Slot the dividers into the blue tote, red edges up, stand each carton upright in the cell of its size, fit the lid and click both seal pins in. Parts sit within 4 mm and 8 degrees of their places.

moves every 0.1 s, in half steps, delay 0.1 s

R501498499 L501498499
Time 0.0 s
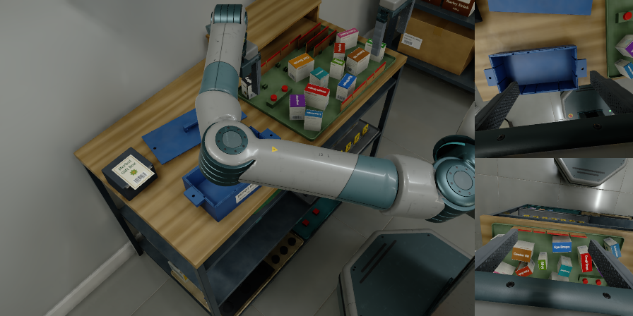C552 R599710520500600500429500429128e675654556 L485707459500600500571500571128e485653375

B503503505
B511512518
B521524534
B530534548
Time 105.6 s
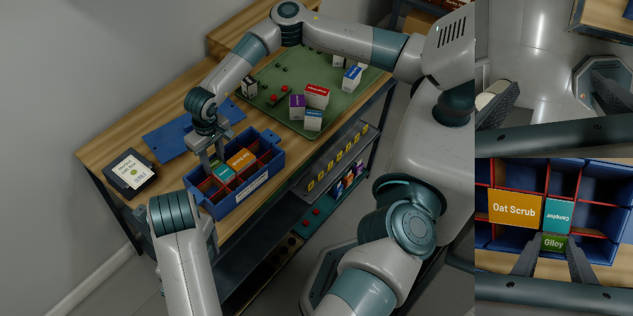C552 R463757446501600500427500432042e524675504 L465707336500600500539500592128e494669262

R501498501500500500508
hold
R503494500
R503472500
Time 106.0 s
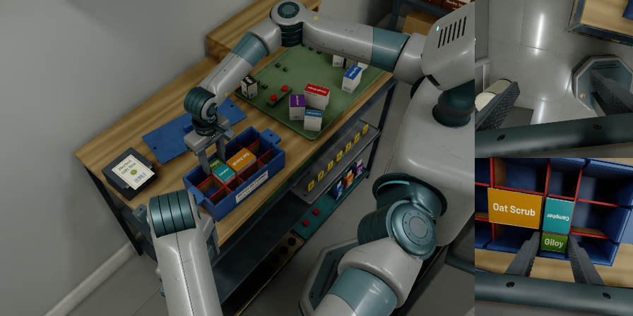C552 R463757446501600500427500432050e524675504 L465707336500600500539500592128e494669262

R504444504500502500500
R509422525500512500500
R519416547500526500507
R526436575500542500500e542458555
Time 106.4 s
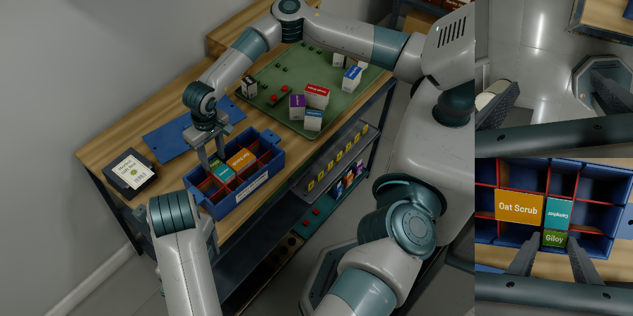C552 R464749447501600500425500434050e526669507 L465707336500600500539500592128e494669262

R533464596500552500500e551470566
R535486609500558500500
R537496613500562500500
R538498615500562500500
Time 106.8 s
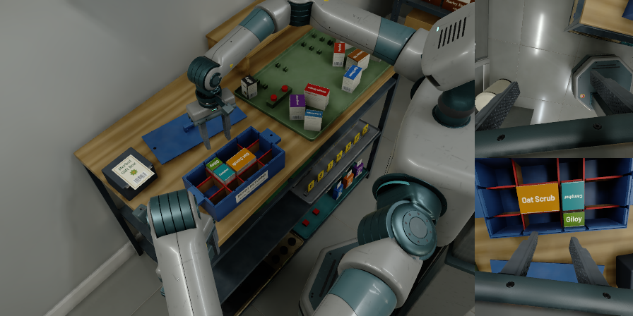C552 R468743462500600500409500458057e535665519 L465707336500600500539500592128e494669262

R540498613500562500500
R540498613500562500500
R538498615500562500500
R538498615501562499500
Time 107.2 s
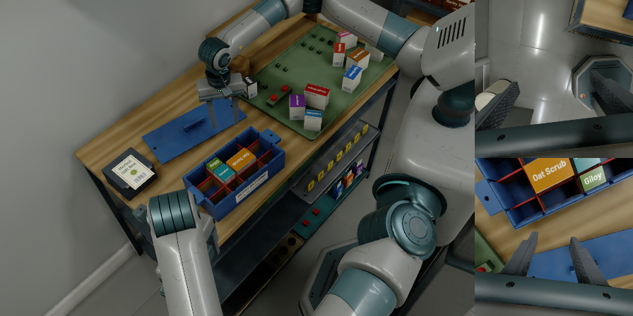C552 R474743481500600499400500492057e546665530 L465707336500600500539500592128e494669262

R538498615501562499500e563496550
R537498613501562499500e561496546
R537498613500562500500e563498544
R538498615500562500500e562500541
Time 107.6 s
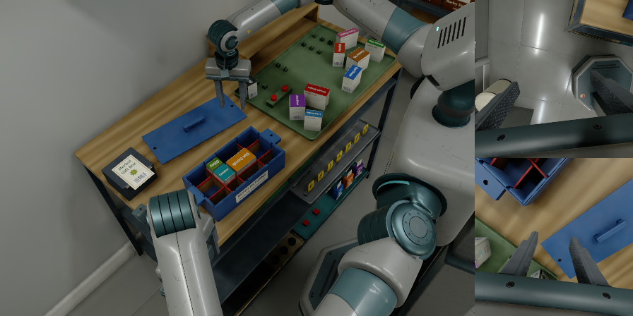C552 R479743499500600500404500526057e556665538 L465707336500600500539500592128e494669262

R538498615500562500500
R538498615500562500500
R537500613500562500500
R538506615500562500500
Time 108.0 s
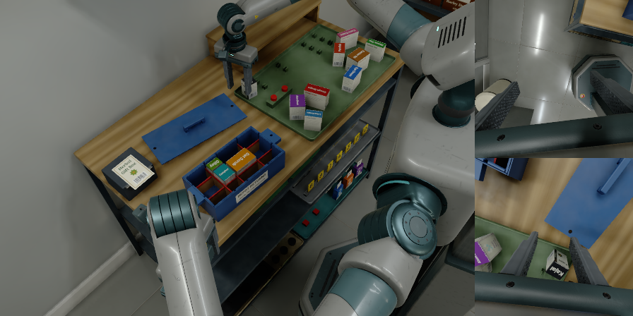C552 R485743517500600499418501558057e567665545 L465707336500600500539500592128e494669262

R538516609503560500500
R530534585503548500500
R521546557503532500500
R511538529500516500500
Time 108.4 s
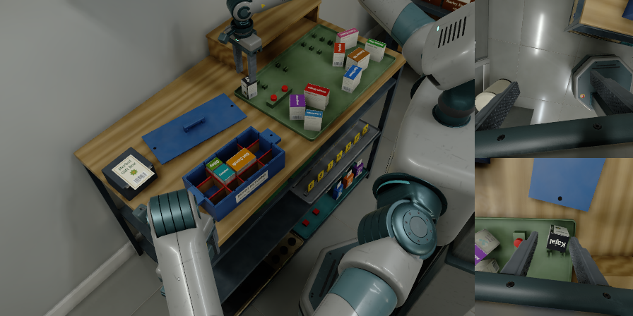C552 R490746534500600500440500580057e574668549 L466707336500600500539500592128e494669262

hold
hold
hold
hold
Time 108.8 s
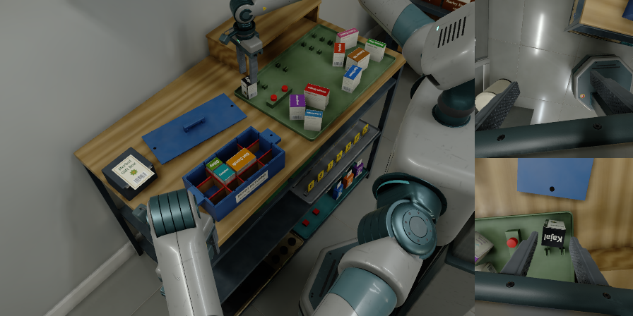C552 R491750536500600499444500583057e574670549 L466707336500600500539500592128e494669262

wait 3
R501500499
hold
hold
R501498499
hold
hold
R503512500500500500497
R504528501e496510499
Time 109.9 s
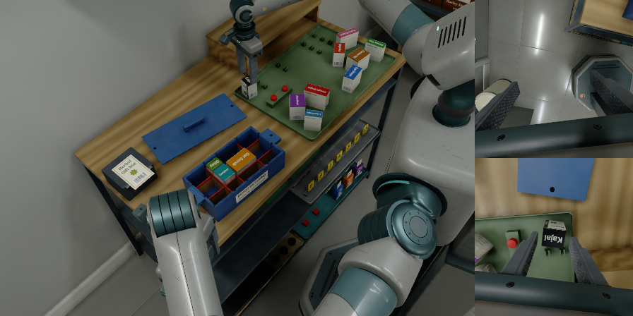C552 R491751536500600499444500583055e574670549 L465707336500600500539500592128e494669262

R504538501500498500497e491512498
R504538501e496512499
R504526501501498501497e496510499
Re497512500
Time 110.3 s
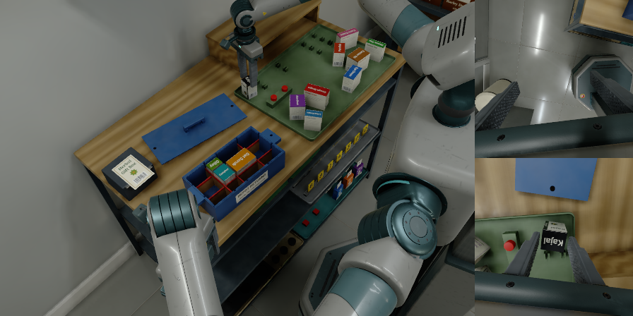C552 R491756536500600500443501582048e574671549 L465707336500600500539500592128e494669262

R504504501500500500497
hold
R503500500500500500497
hold
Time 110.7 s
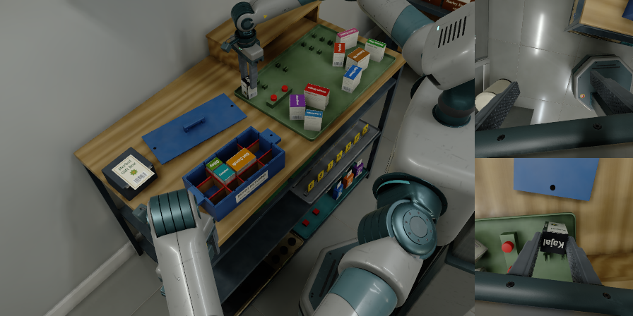C552 R491757536500600500443500582043e574672549 L466707336500600500539500592128e494669262

R501498499500500500497
hold
hold
R503494500
R503470500
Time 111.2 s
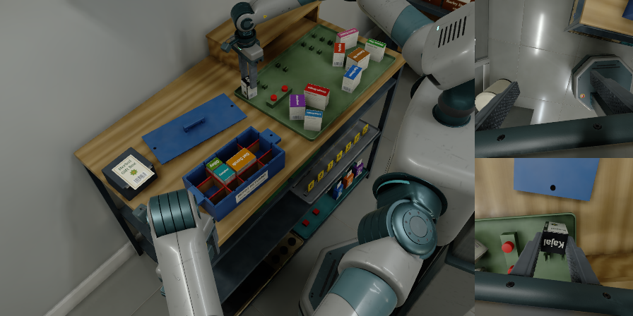C552 R491757536500600500443500582042e574672549 L465707336500600500539500592128e494669262

R503440500
R501402499
R501380493500504500500
R499380466500512500500e497440489
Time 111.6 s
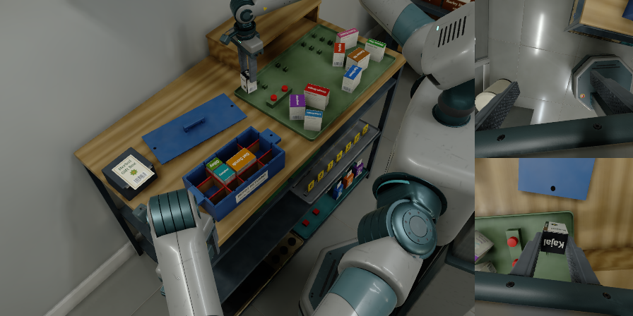C552 R491745536500600500444500583042e575667549 L466707336500600500539500592128e494669262

R495398435500524500500e484440482
R491432404500536500500
R490464384500544500500
R488486375500548500500
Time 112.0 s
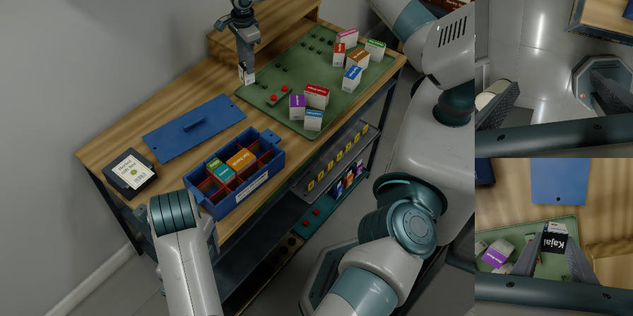C552 R490732523500600500458500591042e572658546 L466707336500600500539500592128e494669262

R488494372500548500500
R489498370500550500500
R489498370500550500500e438480459
R488498369499550501500e434476453
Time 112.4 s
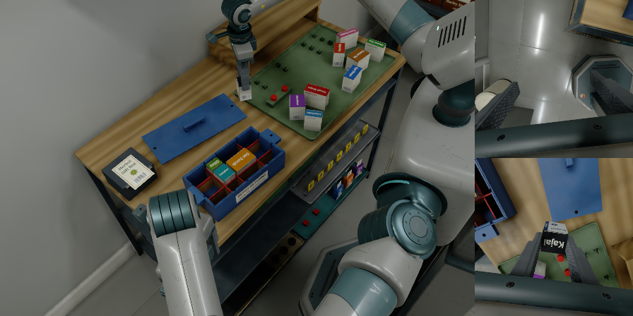C552 R487732502500600501484499599042e563655541 L465707336500600500539500592128e494669262

R488498369497550500500e433476449
R489498370497550500500
R489498370500550500500
R489498370500550500500
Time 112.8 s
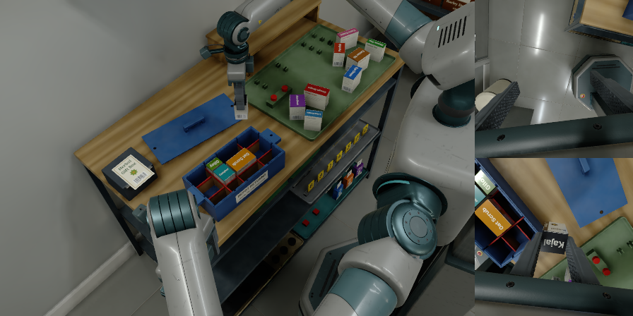C552 R485732481500600500512500599042e553651532 L465707336500600500539500592128e494669262

R488498369500550500500
R489498370499550501500
R489498370499550501500e432478418
R489498370499550501500
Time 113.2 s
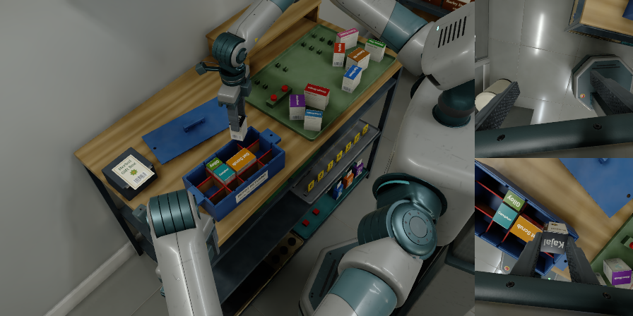C552 R483732460500600500539500592042e541648520 L465707336500600500539500592128e494669262

R489498370500550500500
R488498369500550500500
R489500373500548500500
R492508391499540501500
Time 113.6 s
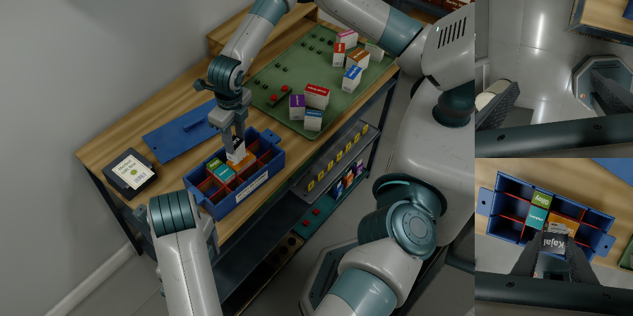C552 R481732439500600501563499578042e531644504 L465707336500600500539500592128e494669262

R494516418499532501500
R497518451
R500516476
hold
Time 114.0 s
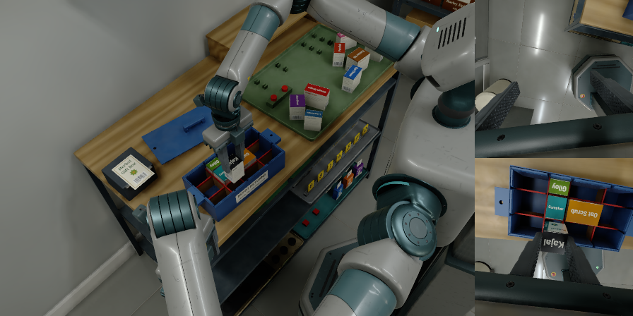C552 R480735428500600501573500568042e526644496 L465707336500600500539500592128e494669262

hold
hold
hold
R504508498
R506520497
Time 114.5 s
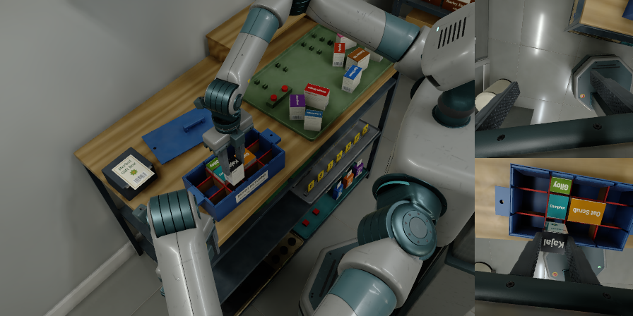C552 R480735428500600500573500568042e526645496 L465707336500600500539500592128e494669262

R506534497
R504542498
R503540500
R503532500
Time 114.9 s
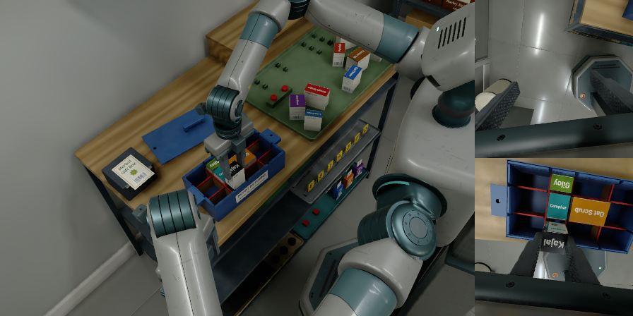C552 R480742427500600500573500568042e524648496 L465707336500600500539500592128e494669262

R503524500
R503522500
R504534501
R503548500
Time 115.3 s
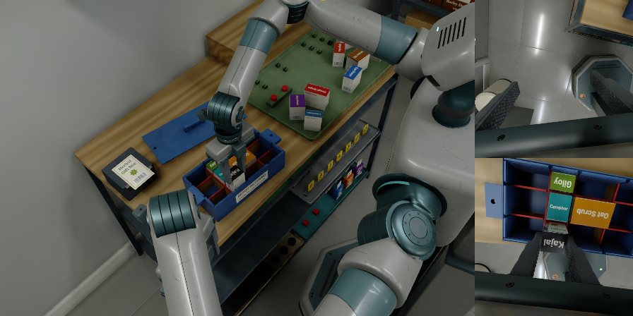C552 R480746427500600500573500568042e523651495 L465707336500600500539500592128e494669262

R503562500
R503566500e486538492
R503550503
hold
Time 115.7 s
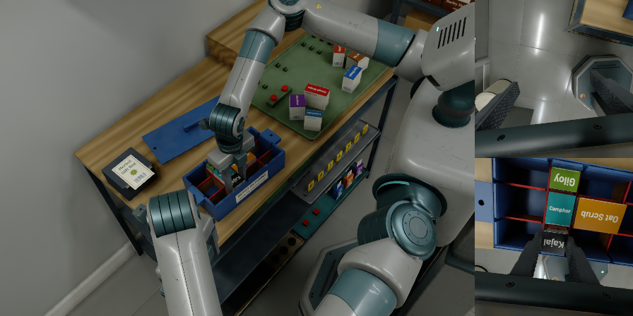C552 R480756427500600500573500568042e521657495 L465707336500600500539500592128e494669262

hold
hold
hold
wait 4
R503498503500502500508
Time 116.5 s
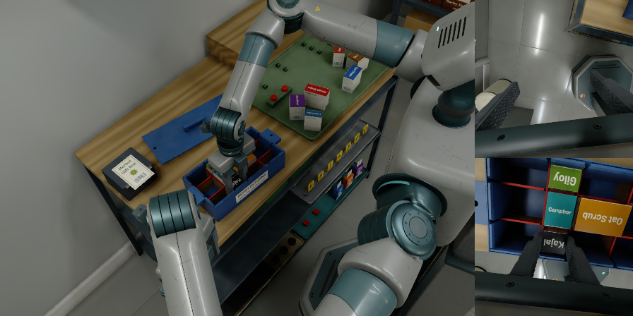C552 R480758427500600500573500568042e521657495 L465707336500600500539500592128e494669262

hold
hold
R503498500500500500500
R503484500
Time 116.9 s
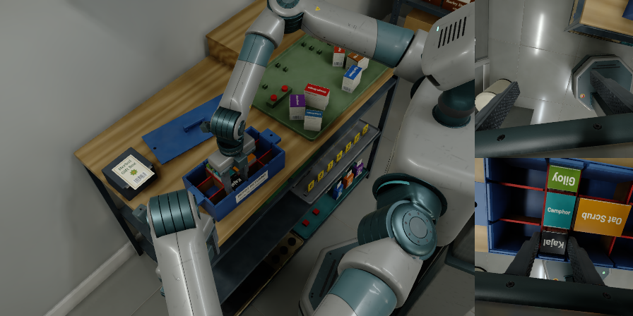C552 R480758428500600500574500568050e521657495 L465707336500600500539500592128e494669262

R503458500
R509432511500490500500
R522416532500474500500
R538426557500454500515
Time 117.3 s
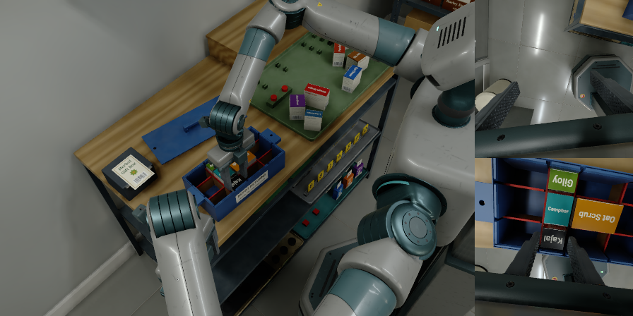C552 R481749429500600500570500571050e524652497 L465707336500600500539500592128e494669262

R553450579500436500500
R562476592500424500500
R566492599500418500500
R566498599500416500500
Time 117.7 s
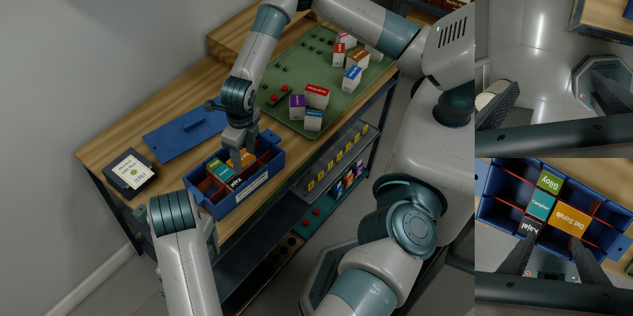C552 R489743443499600500538500592065e533650511 L465707336500600500539500592128e494669262

R568500601499414499500e574510591
R568498601500414500500e580510587
R568498601501414499500
R568498601501416499500
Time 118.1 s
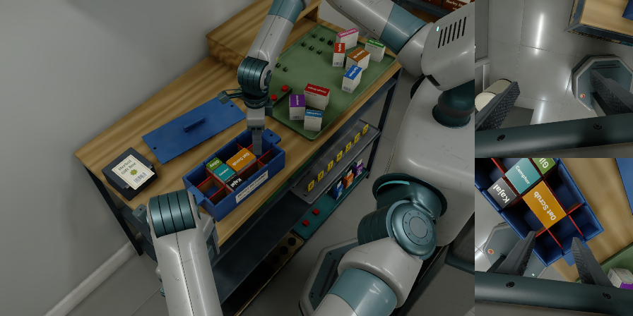C552 R500743459499600500491500600065e546651527 L465707336500600500539500592128e494669262

R568498601501416499500
R568500601499416499500
R568500601500414500500e603516571
R568500601500414500500
